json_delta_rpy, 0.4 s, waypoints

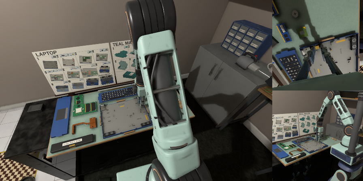R 478 -28 44, 0 0 -100, -100 -5 0, 25. Base. Camera -2 117 686, 68 -16 -72, -23 -97 0

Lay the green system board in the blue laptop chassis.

{"arm": {"position": {"x": 0.0, "y": 0.0, "z": 5.0}, "rotation": {"roll": 0.0, "pitch": 0.0, "yaw": 0.5}, "grip": 0.17}, "base": {"forward": 0.6, "left": -0.3, "turn_left": 0.0}}
